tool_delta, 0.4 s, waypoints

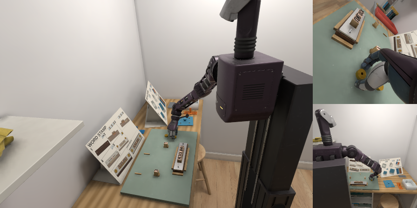R 48 795 1042, 0 100 0, -51 0 -86, 35, tips 13 16 105, 19 63 105, 6 65 105, -9 34 55, -18 33 50. Base. Camera 835, -5 45 89, 99 11 0

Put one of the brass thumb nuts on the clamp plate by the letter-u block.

R500500506500500500499t500500500i500500500m500498500r500500499l500500500 B500500500
